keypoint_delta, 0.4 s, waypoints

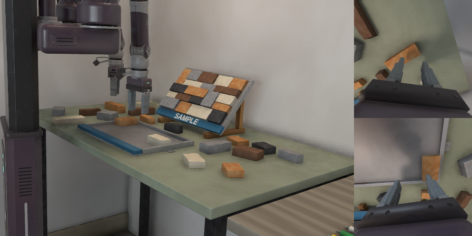R -132 336 1640, 0 100 1, -72 -1 70, 65. L -269 333 1983, -1 100 0, 6 0 100, 45. Base. Camera 413, 1 22 98, 100 -5 0

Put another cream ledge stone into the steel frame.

R597496409517499523481501468 L589506562458499486547500514 B500500500
